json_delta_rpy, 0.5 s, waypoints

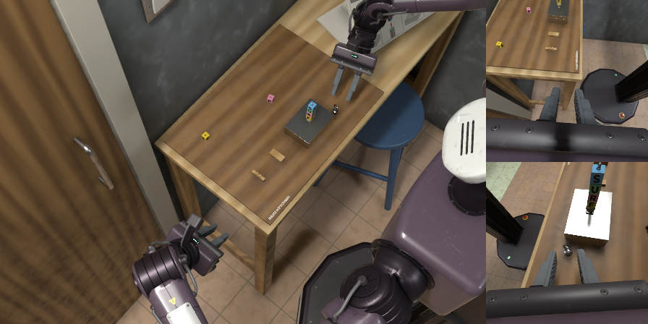R 438 -254 66, -18 66 -73, 97 26 0, 31. L 413 267 171, 0 -71 -70, -100 1 0, 22. Base. Camera 110 508 1361, 28 -31 -91, -77 -64 -2

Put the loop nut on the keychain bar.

{"right": {"position": {"x": -4.9, "y": 24.6, "z": -38.0}}, "left": {"position": {"x": -0.6, "y": 0.0, "z": -0.8}, "rotation": {"roll": 0.4, "pitch": 0.2, "yaw": 0.1}}, "base": {"forward": -0.1, "left": -0.1, "turn_left": 0.0}}
